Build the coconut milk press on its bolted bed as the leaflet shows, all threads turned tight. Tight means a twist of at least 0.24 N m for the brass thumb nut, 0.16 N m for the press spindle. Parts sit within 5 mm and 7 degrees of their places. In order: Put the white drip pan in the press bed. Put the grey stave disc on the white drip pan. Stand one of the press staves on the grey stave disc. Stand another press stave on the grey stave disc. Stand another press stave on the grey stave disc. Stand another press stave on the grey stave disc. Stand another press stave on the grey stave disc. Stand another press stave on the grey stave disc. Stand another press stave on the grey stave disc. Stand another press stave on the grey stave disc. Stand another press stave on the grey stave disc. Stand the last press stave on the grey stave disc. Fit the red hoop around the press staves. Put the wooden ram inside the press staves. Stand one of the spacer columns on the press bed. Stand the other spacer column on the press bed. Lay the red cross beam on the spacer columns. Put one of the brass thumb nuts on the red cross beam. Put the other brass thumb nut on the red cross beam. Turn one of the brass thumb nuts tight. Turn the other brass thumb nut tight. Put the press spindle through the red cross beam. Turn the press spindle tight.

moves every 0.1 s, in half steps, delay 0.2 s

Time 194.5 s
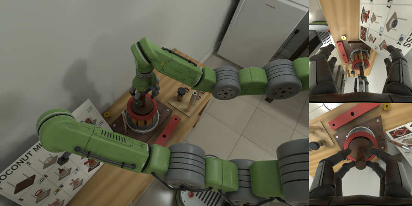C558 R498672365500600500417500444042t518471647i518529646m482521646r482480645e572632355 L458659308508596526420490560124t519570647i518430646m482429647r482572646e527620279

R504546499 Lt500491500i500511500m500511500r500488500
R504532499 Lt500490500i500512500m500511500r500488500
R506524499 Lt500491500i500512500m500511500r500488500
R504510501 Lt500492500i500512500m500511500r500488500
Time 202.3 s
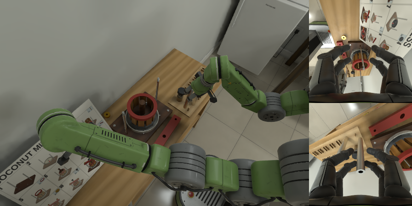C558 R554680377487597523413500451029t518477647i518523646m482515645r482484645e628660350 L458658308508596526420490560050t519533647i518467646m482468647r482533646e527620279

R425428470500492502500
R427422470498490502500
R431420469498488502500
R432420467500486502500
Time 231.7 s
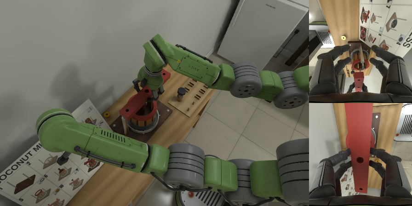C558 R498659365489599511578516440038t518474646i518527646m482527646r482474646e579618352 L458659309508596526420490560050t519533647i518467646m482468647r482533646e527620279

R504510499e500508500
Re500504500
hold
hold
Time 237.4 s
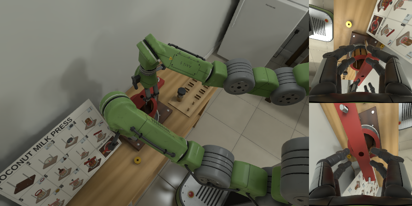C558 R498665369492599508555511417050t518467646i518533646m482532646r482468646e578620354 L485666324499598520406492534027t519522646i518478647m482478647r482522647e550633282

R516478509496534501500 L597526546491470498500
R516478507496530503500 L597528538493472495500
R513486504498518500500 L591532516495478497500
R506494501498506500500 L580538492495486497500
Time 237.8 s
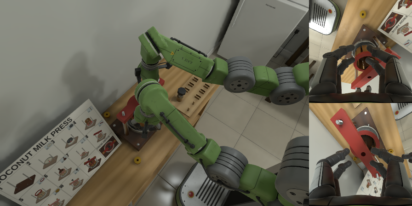C558 R500660371493599507532509406050t518467646i518533646m482532646r482468646e578619356 L504672334496599513401494512027t519522646i518478647m482478647r482522647e562641284

L558546464
R502498500 L539552449
L527546460
L523536481
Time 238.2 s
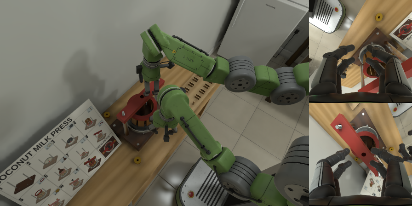C558 R501659371493600506527508404050t518467646i518533646m482532646r482468646e579619356 L518680331496599511400495503027t519522646i518478647m482478647r482522647e573647278

L515518495500500500500
L508506500
hold
hold
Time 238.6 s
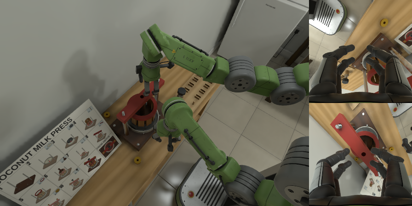C558 R501659371493600507527508404050t518467646i518533646m482532646r482468646e579619356 L521687327496599511400496503027t519522646i518478647m482478647r482522647e579652273

hold
hold
L502500500
R502500500
L502500500
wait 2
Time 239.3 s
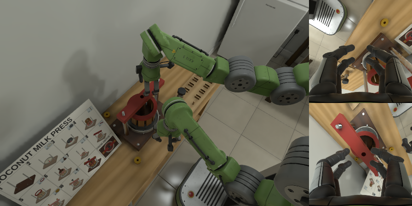C558 R501659371493600507527508404050t518467646i518533646m482532646r482468646e579619356 L521687327496599511400496503027t519522646i518478647m482478647r482522647e579652273

hold
B502505500
L502498500 B506515500
B511526500
B515536500
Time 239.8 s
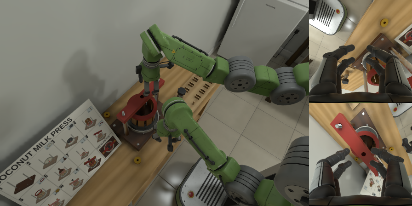C558 R501659371493600506527508404050t518467646i518533646m482532646r482468646e578619356 L521687327496599511400496503027t519522646i518478647m482478647r482522647e578653273

B519545500
B522553500
B523557501
B524559501
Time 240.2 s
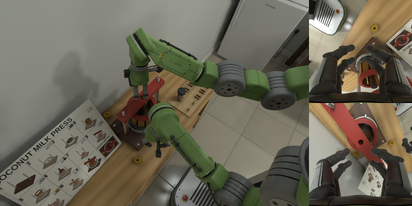C558 R488659364493600506527508404050t518467646i518533646m482532646r482468646e565619348 L508687320496599511400496503027t519522646i518478647m482478647r482522647e565653266

B525560500
B524558500
B522554500
B520548501
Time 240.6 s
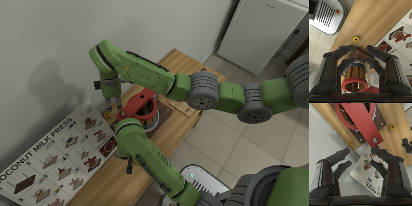C558 R464659350493600507527508404050t518467646i518533646m482532646r482468646e542619335 L485687306496599511400496503027t519522646i518478647m482478647r482522647e542652253

B517541500
B513532500
B509521500
B504510500
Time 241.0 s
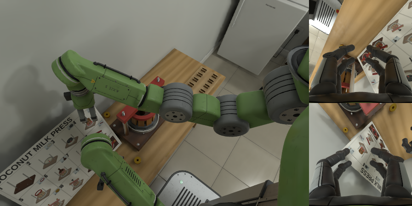C558 R444660339493600507528508404050t518467646i518533646m482532646r482468646e523619325 L465687295497599511400496503027t519522646i518478647m482478647r482522647e523652242

hold
hold
hold
R500500498
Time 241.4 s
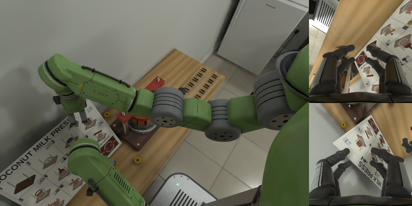C558 R439659336493600507528508404050t518467646i518533646m482532646r482468646e518619322 L460687292496599511400496503027t519522646i518478647m482478647r482522647e518652239

hold
hold
hold
hold
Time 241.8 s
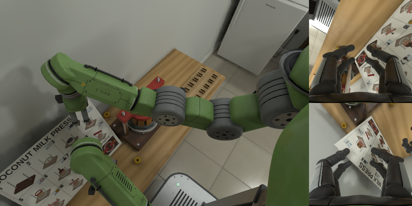C558 R440659337493600507528508404050t518467646i518533646m482532646r482468646e518619322 L461687292496599511400496503027t519522646i518478647m482478647r482522647e518652239

hold
R508490519500506500500t500504500i500496500m500496500r500504500
R510484541498512502500t500509500i500491500m500491500r500509500
R522488567496522503500t500501500i500497500m500497500r500503500
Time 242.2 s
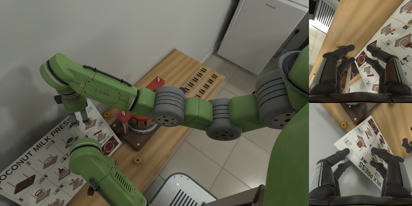C558 R440659337493600507528508404050t518467646i518533646m482532646r482468646e518619322 L460687292496599511400496503027t519522646i518478647m482478647r482522647e518652239

R535500585496528503500t500506499i500489498m500489498r500511498
R544514589497534505500t500503500i500497500m500497500r500503500
R549528582497536505500i500497501m500497501r500503501
R549546570497536505500i500502501m500502501r500498501
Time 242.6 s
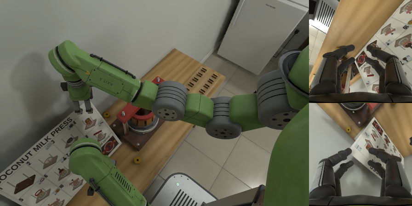C558 R443658349492600506514507401038t518472646i518526646m482525646r482475646e520619328 L460687292496599511400496503027t519522646i518478647m482478647r482522647e518652239

R541558561497536505500t500505499i500491498m500491498r500509498
R530572549499538504500t500501500i500498500m500499500r500501500
R522578540499538504500t500503500i500495499m500495499r500505499
R514588530499536506500t500499501i500503501m500503501r500497501
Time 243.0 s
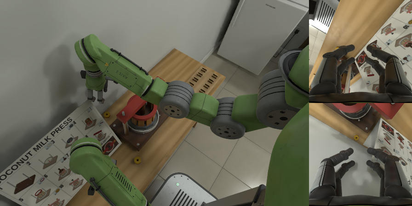C558 R452667364490599505487504401030t518477646i518522646m482522646r482478646e527629334 L461687292496599511400496503027t519522646i518478647m482478647r482522647e518652239

R507590523499536506500t500500501
R499596516499536506500m500503501
R492600512502536508500
R485604505502534508500
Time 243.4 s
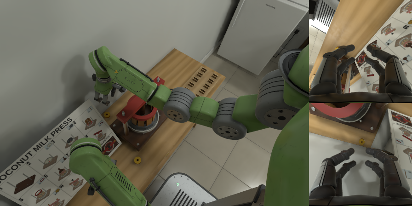C558 R455685371489599507462502408027t518478647i518521646m482520646r482480646e531641336 L460687292496599511400496503027t519522646i518478647m482478647r482522647e518652239

R480604500501528506500
R477600497501516504500
R476592495501506504500
R482572493
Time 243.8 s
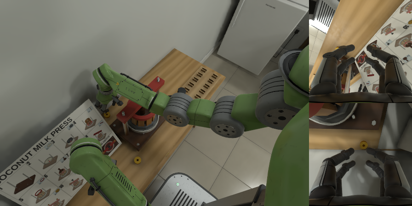C558 R452706373487599510441500420028t518478647i518522646m482522647r482479646e530647336 L460687292496599511400496503027t519522646i518478647m482478647r482522647e518652239

R493548495
R497522496
R502506498
hold
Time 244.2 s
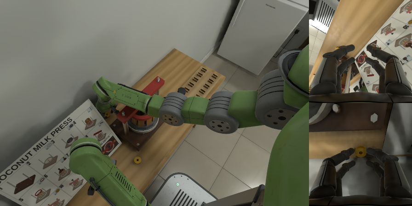C558 R448722373487599510438500421028t518478647i518522646m482522647r482479646e527647336 L460687292496599511400496503027t519522646i518478647m482478647r482522647e518652239

hold
hold
hold
R500500498
hold
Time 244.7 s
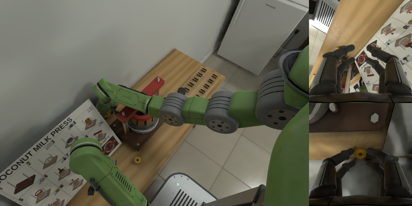C558 R448723373486598510438500421028t518478647i518522646m482522647r482479646e527647336 L460687292496599511400496503027t519522646i518478647m482478647r482522647e518652239

hold
hold
R502516500t500506500i500495500m500494500r500505500 L516512507500494500500
R502532500t500511500i500489500m500489500r500511500 L527522515498488500500
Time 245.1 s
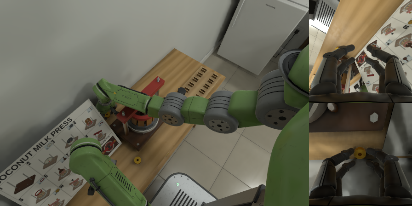C558 R448723372486598510438500421028t518478647i518522646m482522647r482479646e527647336 L460687292496599511400496503027t519522646i518478647m482478647r482522647e518652239

R502526500t500503499i500496499m500496499r500504499 L523518514498490500500
R502508500t500508497i500489496m500489496r500511496
Rt500510495i500485493m500485493r500515493
Rt500511495i500483493m500484493r500517493
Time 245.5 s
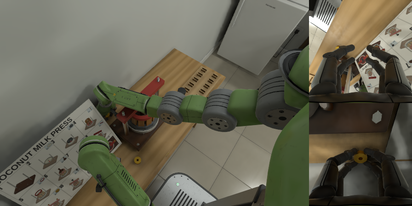C558 R448727373486598510438500421014t518486646i518516646m482515646r482485646e525646337 L464690295495599509400496497027t519522646i518478647m482478647r482522647e519655238

Rt500510496i500483493m500485494r500517493
Ri500483493m500485493r500518492
hold
Rt499509496i500482492r500518492 L507502503500498500500
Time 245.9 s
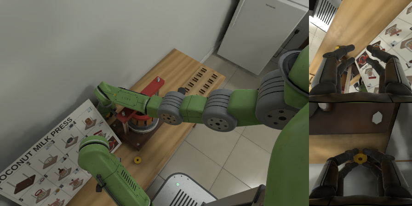C558 R448728372486598510438500421007t519489644i518513645m482510644r482487645e525646337 L464690295496599510400496497027t519522646i518478647m482478647r482522647e519655238

Rt499512495i500481492m500485493r500517492 L527522515498486498500
R502496500m500485493r500517492 L549542531495472497500
R504480499 L558554537495466497500
R506458501t498511495i500482491m500485493r500517492 L558554535495464497500
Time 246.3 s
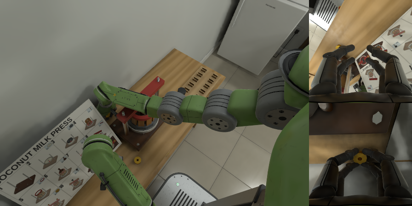C558 R448728372486598510438500421006t520490645i518511645m482507643r482490644e525646337 L467693297496600508400497491027t519522646i518478647m482478647r482522647e519656238

R513438502500498500500 L557556531495462497500
R520426500500494500500 L555556532497462496500
R523424502500480500500 L558560533497462495500
R523428502500468498500 L558560533497464495500
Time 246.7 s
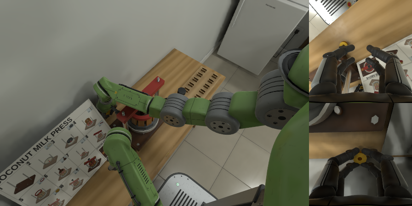C558 R449719373486598510439500421004t520491645i518510644m482506643r482491644e528648336 L479705304496600503406497465027t519522646i518478647m482478647r482522647e520662239

R521434504500460498500 L551556529499468496500
R521438504500458498500 L542550524499476496500
R521442502500458498500 L526540515502486498500
R518444500500460498500e504476509 L511532506502494498500e500508500
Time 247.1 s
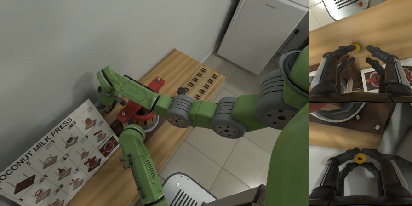C558 R454705373484598507459500409004t520491645i518510644m482506643r482491644e533650335 L490717311499600500417499444027t519522646i518478647m482478647r482522647e520667241

R519446502500460498500e499482506 L504518499502498500500e500502498
R519446502500458498500 L502504500
R521450502500458498500
R519448502500458498500
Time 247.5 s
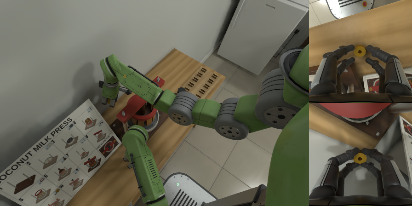C558 R458694374483599502486500401004t520491645i518510644m482506643r482491644e535647337 L492723312500600500420500440027t519522646i518478647m482478647r482522647e520668241

R521450504502460498500
R521450504502460498500
R521450504500460498500
R524448505500458498500
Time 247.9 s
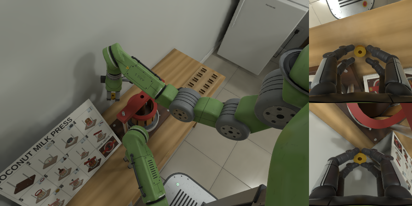C558 R462684374484599498516501401003t520491645i518510644m482506643r482491644e536644339 L492723312500600500420500440027t519522646i518478647m482478647r482522647e520668241

R526448507500458498500
R526448507502460498500
R526442509502460498500
R526440509500462498500
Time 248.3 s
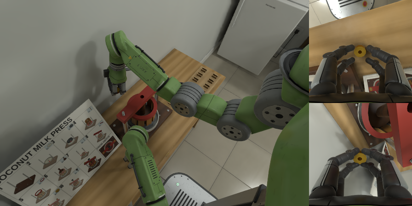C558 R467674376486599494544500410003t520491645i518510644m482506643r482491644e537637341 L492723312500600500420500440027t519522646i518478647m482478647r482522647e520668241

R522448506500468498500
R515462503500478498500e505450503 Le498502502
R508478500500488498500
hold
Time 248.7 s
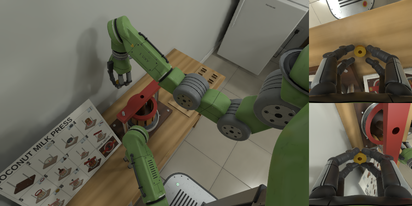C558 R471663377489599491565500424003t520491645i518510644m482506643r482491644e538628342 L492723312500600500420500440027t519522646i518478647m482478647r482522647e520668241

hold
hold
hold
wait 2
L499500496
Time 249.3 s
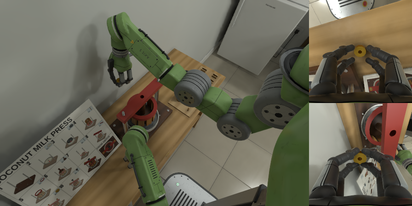C558 R472661378490599490567499426003t520491645i518510644m482506643r482491644e539624342 L492723312500600500420500440027t519522646i518478647m482478647r482522647e520669241

hold
hold
hold
L502518500t500495500i500506500m500506500r500494500
L502534500t500490500i500511500m500512500r500489500
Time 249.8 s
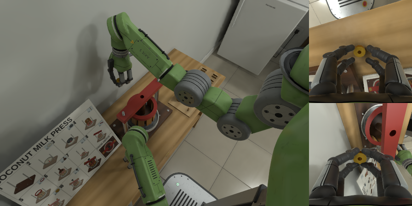C558 R472661378490599490567499426003t520491645i518510644m482506643r482491644e539624342 L492723312500600500420500440027t519522646i518478647m482478647r482522647e520669241

L502528500t500498500i500505499m500505499r500495499
Lt500493498i500511496m500511496r500489496
L500500500500500500500t500490495i500517492m500517492r500484492
Lt500489495r500484493
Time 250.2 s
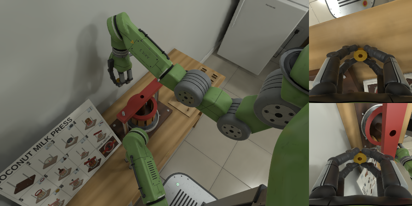C558 R472661378490599490567499426003t520491645i518510644m482506643r482491644e539624342 L492728312500600500420500440014t519516646i518486646m482486646r482514646e520670241

Lr500485493
L502498498t499491496i500514493
Lt499490496i500515493m500514493r500485493
hold
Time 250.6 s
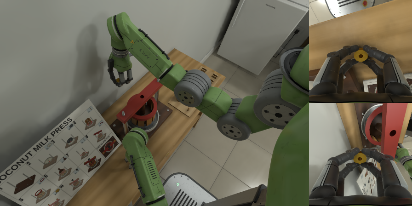C558 R472661378490599490567499426003t520491645i518510644m482506643r482491644e539624342 L492728313500600500420500440008t519513645i518489645m482489645r482511645e520670241

Li500516493m500515493r500484493
L500494498t500489495
L498482498500498500500i500516492r500483492
L494464499500494500500m500515493
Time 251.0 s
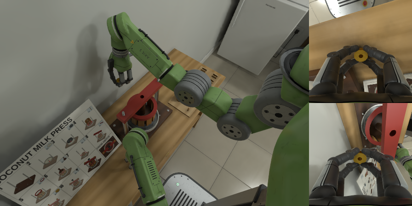C558 R472661378490599490567499426003t520491645i518510644m482506643r482491644e539624342 L492728312500600500420500440008t519513645i518489645m482490644r482511645e520670241

L484446501500486500500
L470432502500478500500
L456422505500470500500
L452418506500464500500
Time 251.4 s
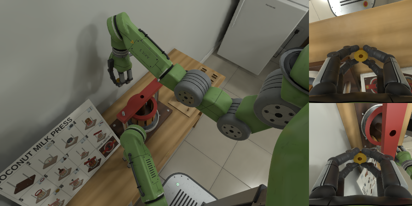C558 R472661378490599490567499426003t520491645i518510644m482506643r482491644e539624342 L489720313500600500424500435008t519513645i518489644m482490644r482511645e520668242

L451420510500460500500
L453422511498460500500
L454426515498460500500
L457428519500460500500
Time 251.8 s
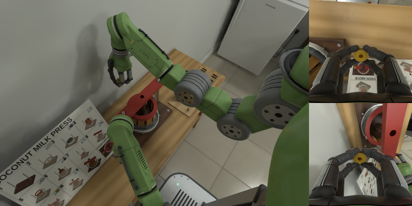C558 R472661378490599490567499426003t520491645i518510644m482506643r482491644e539624342 L479704314500600501444501417008t519513645i518489644m482490644r482511645e516664248

L458430523500462500500
L458432527498462500500
L460434535498462500500
L463434540500462502500
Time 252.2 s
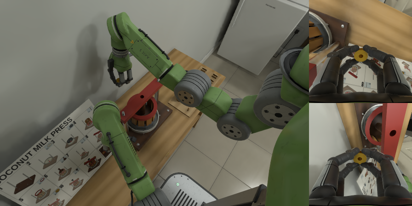C558 R472661378490599490567500426003t520491645i518510644m482506643r482491644e539624342 L470689318500600500469500405008t519513645i518489644m482490644r482511645e509656256

L464432546502460502500
L465430548502460502500
L465426548500464500500
L466426544500466500500
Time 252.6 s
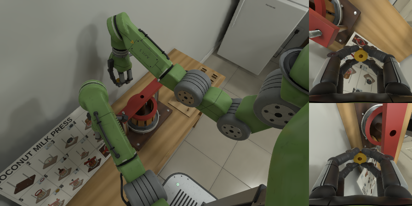C558 R472661378490599490567500426003t520491645i518510644m482506643r482491644e539624342 L462676327500600500497500400008t519513645i518489644m482490644r482511644e502643266

L470438533502474502500
L477458519502482502500
L489478506
hold
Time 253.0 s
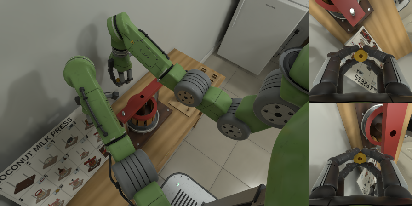C558 R472661378490599490567500426003t520491645i518510644m482506643r482491644e539624342 L454662336500600500519500402008t519513645i518489644m482490644r482511644e495628275

L502496498
hold
hold
B493494500
